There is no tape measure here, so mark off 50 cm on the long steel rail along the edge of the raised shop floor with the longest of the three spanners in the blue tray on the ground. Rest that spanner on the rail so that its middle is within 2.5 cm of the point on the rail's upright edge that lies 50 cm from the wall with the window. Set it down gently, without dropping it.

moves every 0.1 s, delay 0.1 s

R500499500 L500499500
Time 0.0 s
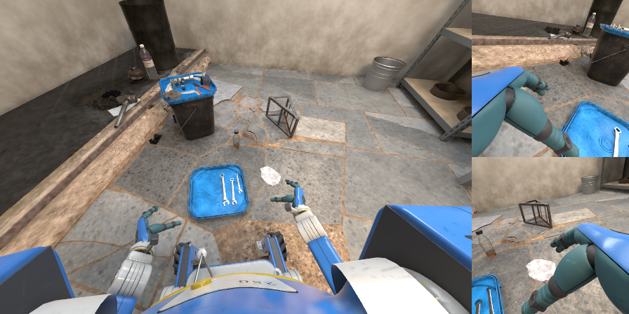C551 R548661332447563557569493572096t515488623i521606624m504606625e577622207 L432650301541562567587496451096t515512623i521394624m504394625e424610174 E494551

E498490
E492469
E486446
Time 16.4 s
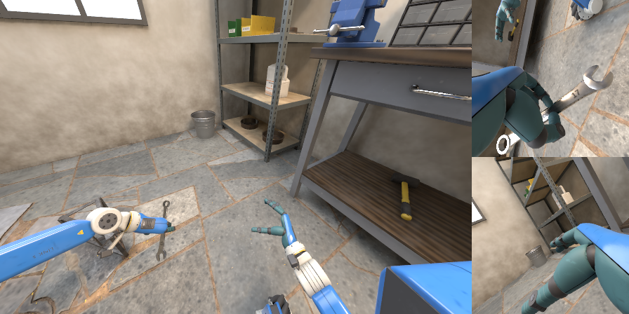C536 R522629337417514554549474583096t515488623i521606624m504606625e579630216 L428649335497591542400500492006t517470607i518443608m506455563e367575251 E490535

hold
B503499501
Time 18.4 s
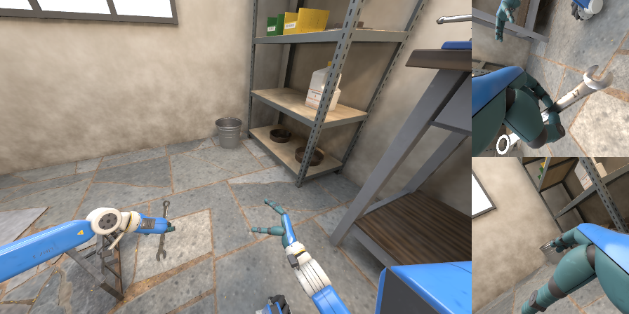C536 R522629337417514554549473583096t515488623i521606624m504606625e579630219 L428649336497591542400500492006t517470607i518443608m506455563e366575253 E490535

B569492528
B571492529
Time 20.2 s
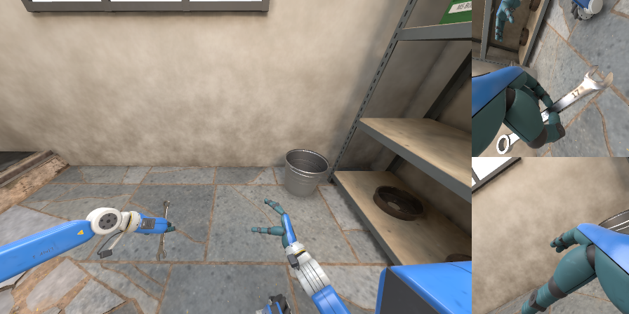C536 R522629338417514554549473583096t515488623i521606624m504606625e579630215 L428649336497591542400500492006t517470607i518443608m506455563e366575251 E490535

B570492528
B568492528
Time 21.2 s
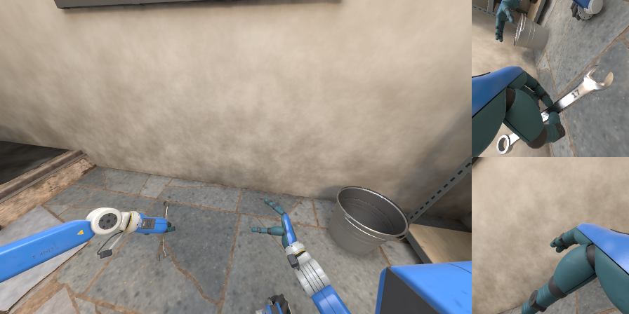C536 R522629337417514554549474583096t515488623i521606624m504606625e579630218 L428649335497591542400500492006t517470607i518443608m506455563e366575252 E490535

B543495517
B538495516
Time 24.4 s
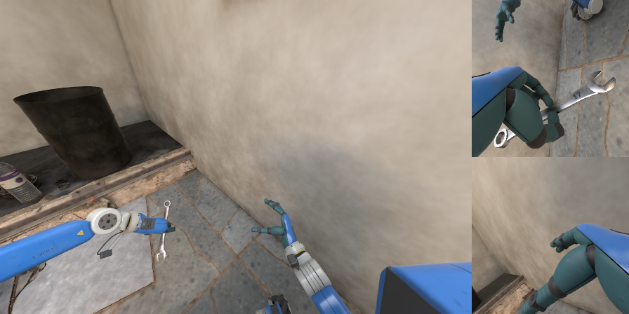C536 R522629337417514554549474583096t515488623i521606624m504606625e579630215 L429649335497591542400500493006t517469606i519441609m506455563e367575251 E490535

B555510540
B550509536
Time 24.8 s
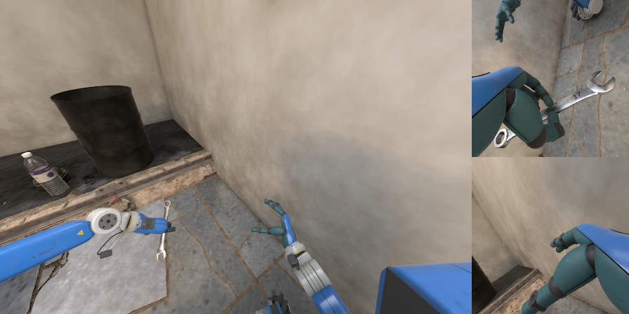C536 R522629337417514554549473583096t515488623i521606624m504606625e578630218 L429649335497591542400501493006t517469606i519441609m506455563e366575251 E490535

B531505523
Lt500499498i500506496 B524504518
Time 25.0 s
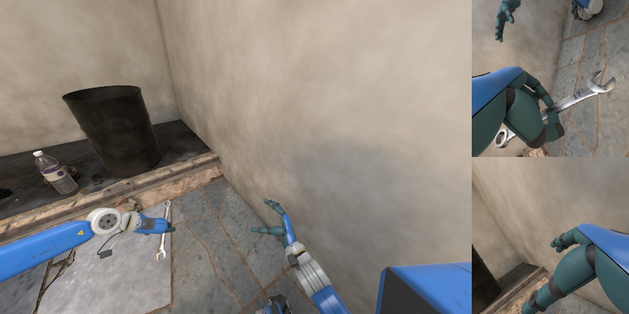C536 R522629337417514554549474583096t515488623i521606624m504606625e579630217 L429649335497591542400501493006t517469606i519441609m506455563e366575251 E490535

B517503512
B509501506
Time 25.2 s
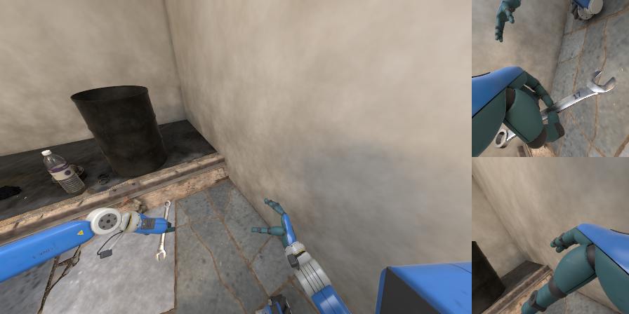C536 R522629337417515554549474583096t515488623i521606624m504606625e579630215 L429649335497591542400501493006t517470606i518442609m506455563e367575250 E490535

B505501501
B508504497
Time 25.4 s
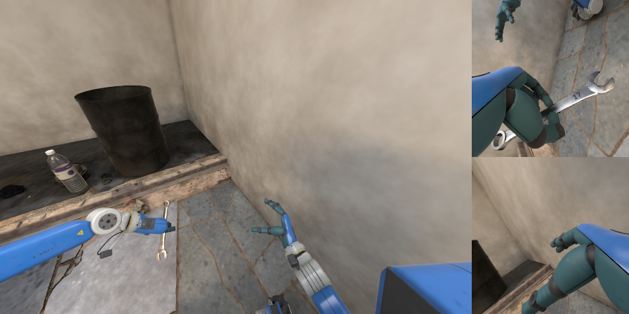C536 R522629338417514554549473583096t515488623i521606624m504606625e579630215 L429649336497591542400501493006t517470606i518442609m506455563e367575251 E490535

B517510494
B527515491
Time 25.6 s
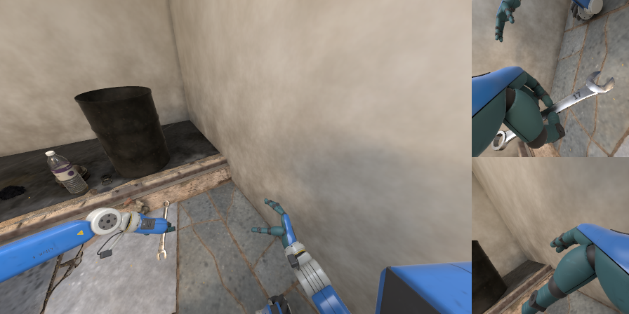C536 R522629338417514554549474583096t515488623i521606624m504606625e578630216 L428649336497591542400500492006t517470606i518442609m506455563e365575252 E490535

B535519488
B543522485
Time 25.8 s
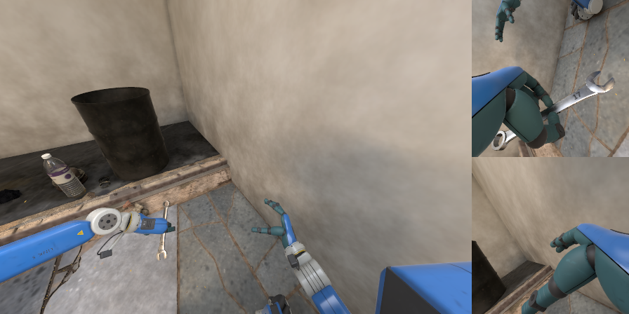C536 R522629338417514554549474583096t515488623i521606624m504606625e579630215 L428649336497591542400500492006t517470606i518442609m506455563e366575251 E490535

B550526483
B556529481
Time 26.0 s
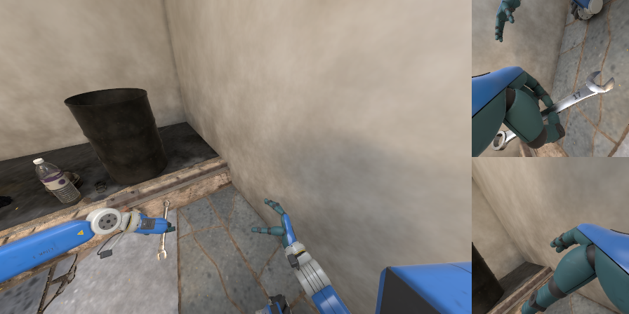C536 R522629338417514554549474583096t515488623i521606624m504606625e579630215 L428649336497591542400500492006t517470606i518442609m506455563e366575251 E490535

B559531479
B562532479
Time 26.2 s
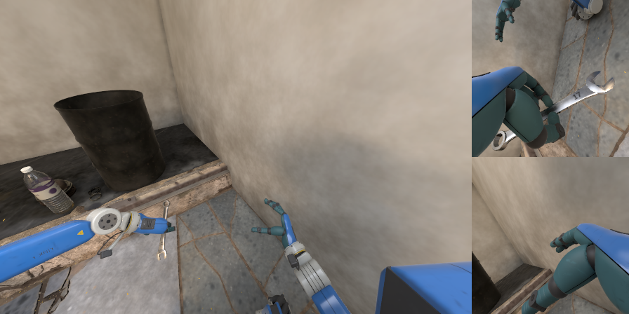C536 R522629338417514554549473583096t515488623i521606624m504606625e579630215 L429649336497591542400500492006t517470606i518442609m506455563e367575251 E490535

B563532478
B562532479
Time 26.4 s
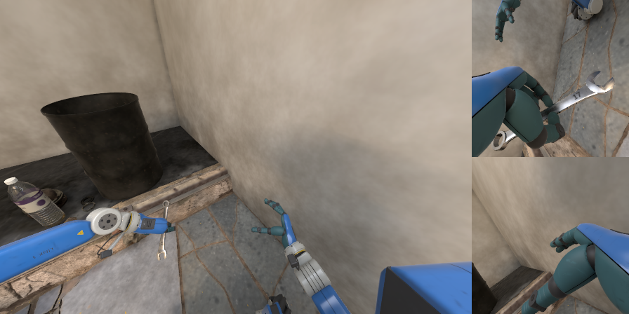C536 R522629337417515554549473583096t515488623i521606624m504606625e579630215 L429649335497591542400500492006t517470606i518442609m506455563e367575251 E490535

B560531479
B557529481
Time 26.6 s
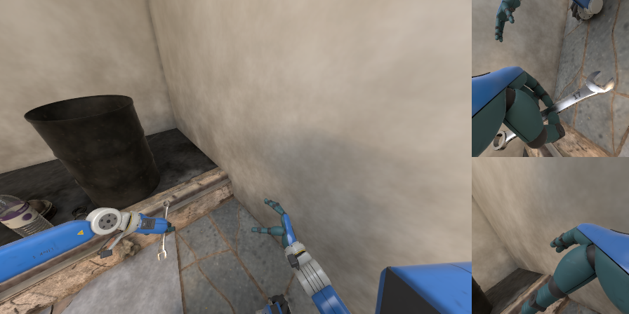C536 R522629337417514554549473583096t515488623i521606624m504606625e577630217 L429649336497591542400500492006t517470606i518442609m506455563e365575255 E490535

B552527482
B545524484
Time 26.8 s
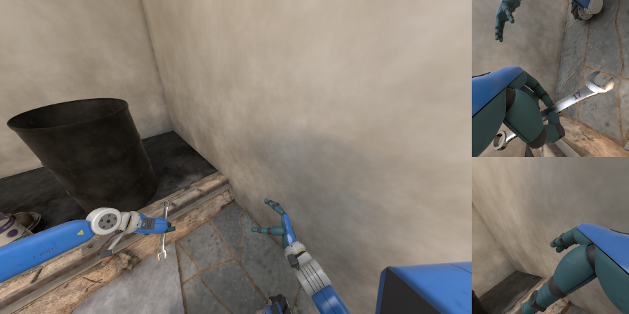C536 R522629337417515554549473583096t515488623i521606624m504606625e578630217 L429649335497591542400501493006t517470606i518442609m506455563e365575254 E490535

B538520487
B529515490
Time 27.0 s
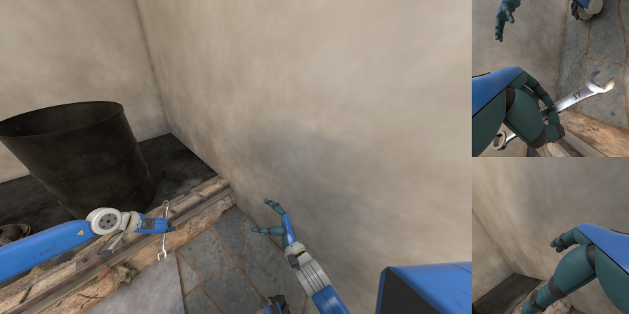C536 R522629337417515554549473583096t515488623i521606624m504606625e580630215 L429649335497591542400501493006t517470606i518442609m506455563e367575251 E490535

B520511493
B511506496
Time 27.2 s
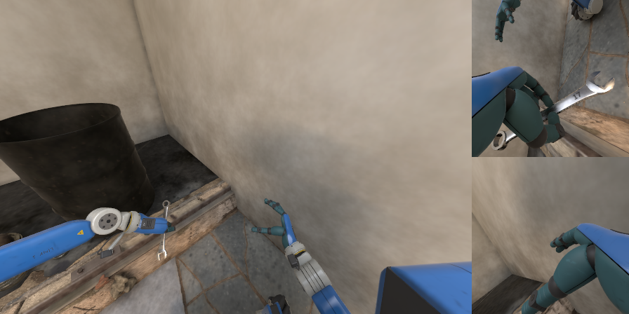C536 R522629337417515554549473583096t515488623i521606624m504606625e579630215 L429649335497591542400501493006t517470606i518442609m506455563e367575252 E490535

hold
hold
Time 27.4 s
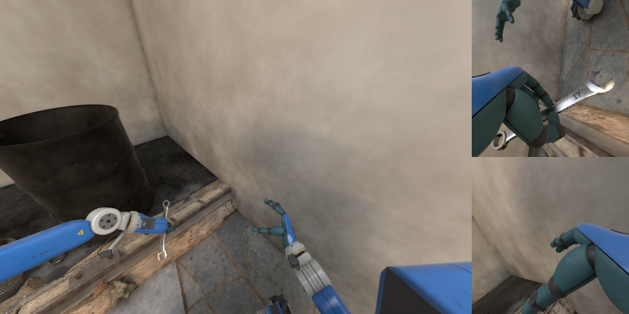C536 R522629337417515554549473583096t515488623i521606624m504606625e580630215 L429649335497591542400501493006t517470606i518442609m506455563e367575251 E490535

hold
hold
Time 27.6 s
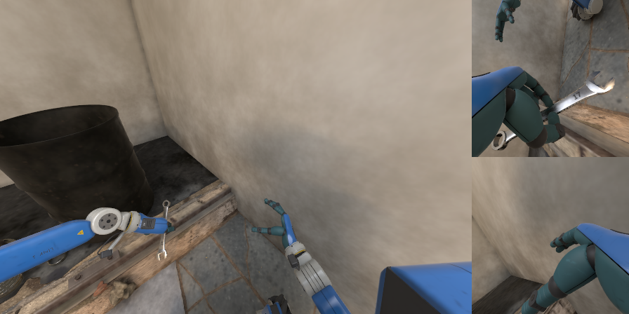C536 R522629338417514554549473583096t515488623i521606624m504606625e579630215 L429649336497591542400500493006t517470606i518442609m506455563e367575251 E490535

hold
hold
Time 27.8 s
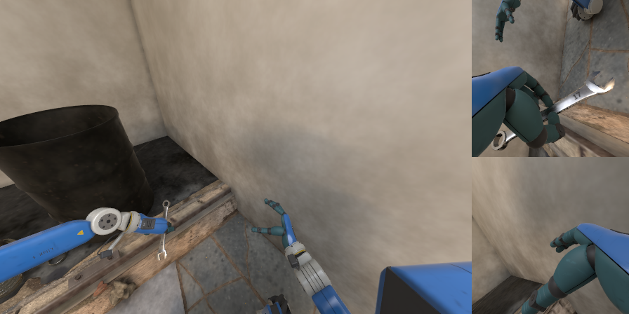C536 R522629337417514554549473583096t515488623i521606624m504606625e579630215 L429649336497591542400500492006t517470606i518442609m506455563e367575251 E490535

L494499501498498500500
L487500503496496499500
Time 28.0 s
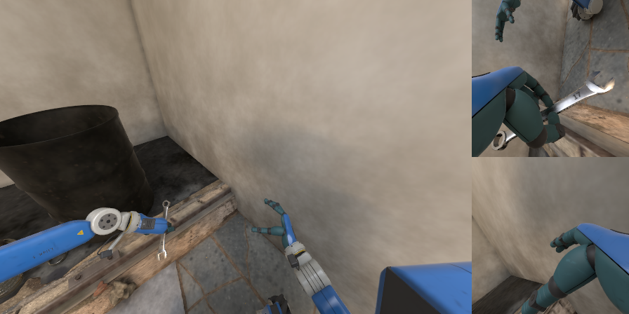C536 R522629337417514554549473583096t515488623i521606624m504606625e579630215 L428649336497591541400500492006t517470606i518442609m506455563e367575251 E490535

L482500505495494498500
L480501506494492498500
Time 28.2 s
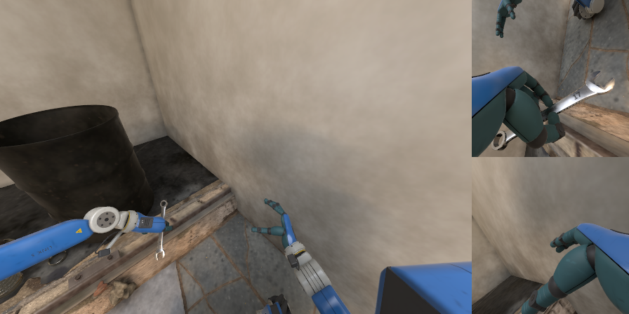C536 R522629337417514554549473583096t515488623i521606624m504606625e579630215 L424650337497593538401502488006t517470606i518442609m506455563e367575251 E490535

L478502507493491498500
L477503507492490498500i501506496
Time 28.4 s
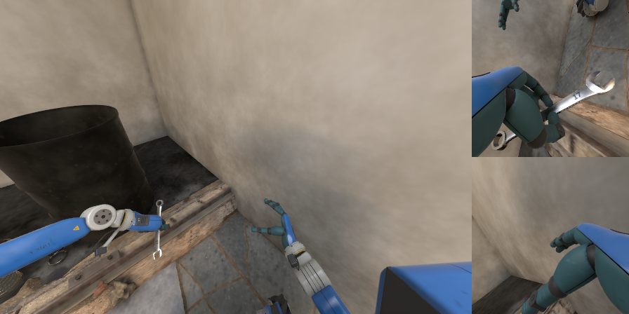C536 R522629337417514554549473583096t515488623i521606624m504606625e579630215 L419651338496595532402502480006t517470606i518442608m506455563e367575251 E490535

L475505507491489498500
L474507508490488498500
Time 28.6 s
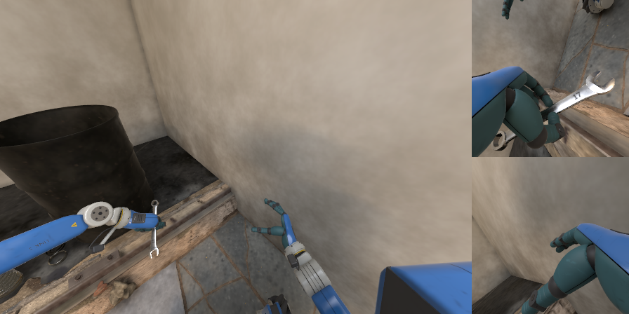C536 R522629337417514554549473583096t515488623i521606624m504606625e579630215 L415652339495596527403502474006t517470606i518442608m506455563e367576252 E490535

L473510508489488497500
L474514508488487497500
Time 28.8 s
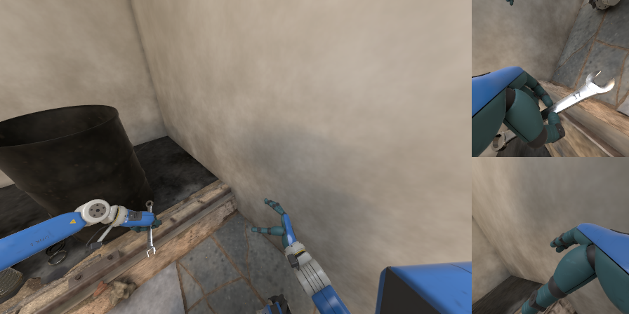C536 R522629337417514554549473583096t515488623i521606624m504606625e579630215 L409654340495598519406502466006t517470606i518442608m506455563e368577253 E490535

L475518508488486497500
L479522507488486497500
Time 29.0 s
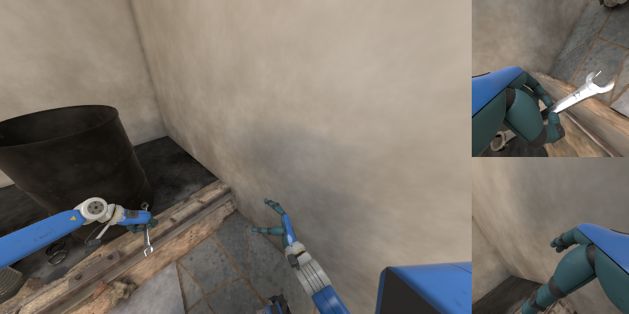C536 R522629337417514554549473583096t515488623i521606624m504606625e579630215 L404658342496599510410501457006t517470606i518443608m506455563e369579256 E490535

L483524506489487497500
L487526504490489498500
